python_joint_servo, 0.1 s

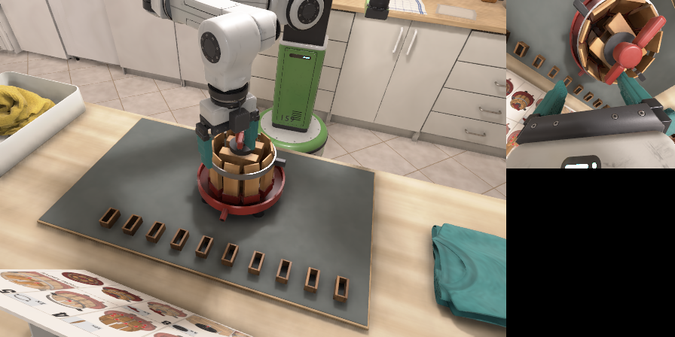R joints 56 98 -84 115 100 -92 9, 821 -52 192, 0 0 -100, -77 64 1, 94. Torso joints 382. Base. Camera 1292 97 614, -71 -15 -69, -24 97 5
arm.servo_j([0.978, 1.712, -1.468, 2.001, 1.746, -1.603, 0.152])
arm.gripper.move(0.094)
torso.move(0.382)
base.move(0.000, 0.000, 0.000)

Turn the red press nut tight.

arm.servo_j([1.008, 1.706, -1.475, 1.946, 1.737, -1.610, -0.030])
